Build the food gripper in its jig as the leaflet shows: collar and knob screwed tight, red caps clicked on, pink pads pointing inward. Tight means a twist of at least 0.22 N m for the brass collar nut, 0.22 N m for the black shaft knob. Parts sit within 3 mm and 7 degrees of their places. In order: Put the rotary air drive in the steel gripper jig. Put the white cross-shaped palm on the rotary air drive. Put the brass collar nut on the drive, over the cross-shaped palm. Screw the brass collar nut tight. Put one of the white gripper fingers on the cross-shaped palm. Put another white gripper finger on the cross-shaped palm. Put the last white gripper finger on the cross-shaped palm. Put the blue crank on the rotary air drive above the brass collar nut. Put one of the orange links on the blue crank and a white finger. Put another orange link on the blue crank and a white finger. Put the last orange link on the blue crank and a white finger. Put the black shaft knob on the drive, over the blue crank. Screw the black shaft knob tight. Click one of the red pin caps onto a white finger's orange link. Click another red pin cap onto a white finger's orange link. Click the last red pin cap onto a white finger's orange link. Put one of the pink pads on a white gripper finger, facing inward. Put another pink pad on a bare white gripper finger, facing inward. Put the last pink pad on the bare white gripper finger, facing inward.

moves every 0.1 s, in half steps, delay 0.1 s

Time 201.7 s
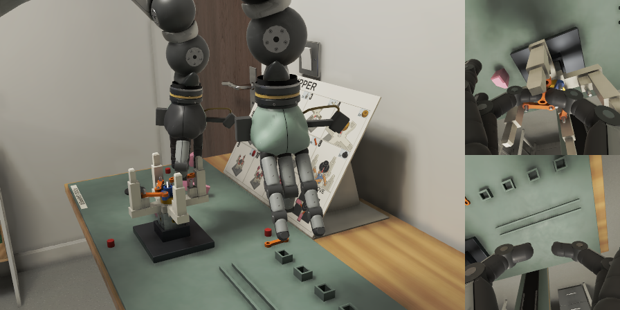C519 R512576411500600500516500401020t500480629i523601631m500518630r477602629e484479347 L472588473490599499500499400002t500512629i523422645m500492631r477421645e432483522

L497504501
hold
hold
L497500501
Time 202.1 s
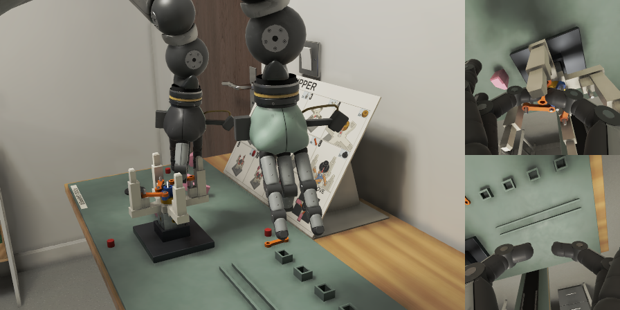C519 R512576411500600500516500401020t500480629i523601631m500518630r477602629e484479347 L472589473490599499500499400002t500512629i523422645m500492631r477421645e432483522

hold
hold
hold
L498498499502508505500
L499496497503514512500
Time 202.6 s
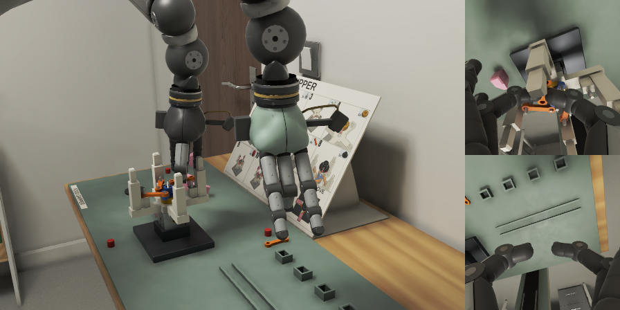C519 R512576411500600500516500401020t500480629i523601631m500518630r477602629e484479347 L472589473490599499499499400002t500512629i523422645m500492631r477421645e432484522

L499496497502510510500
L496498498501504503500
L496504500
L496508500
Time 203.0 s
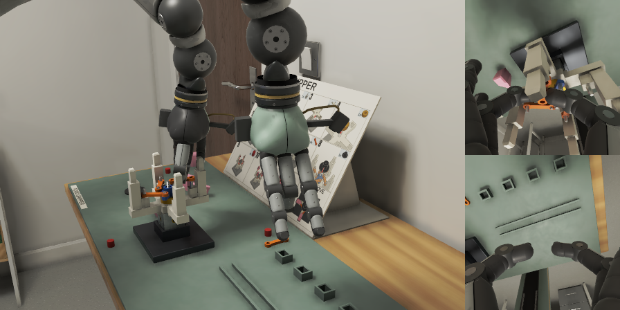C519 R512576411500600501516500401020t500480629i523601631m500518630r477602629e485479347 L472589473484599502493500400002t500512629i523422645m500492631r477421645e434483518

L497510501
L497508501
hold
hold
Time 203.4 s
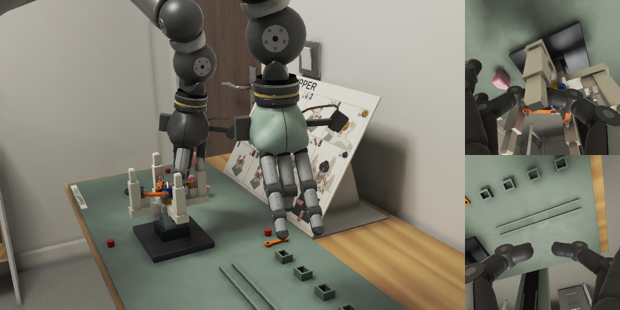C519 R512576411500600500516500401020t500480629i523601631m500518630r477602629e485479347 L472591473484599502493500400002t500512629i523422645m500492631r477421645e435484518

hold
Lt500496498m500507496r500501500
Lt500499500m500502499
Lt500501500m500499500r500499500
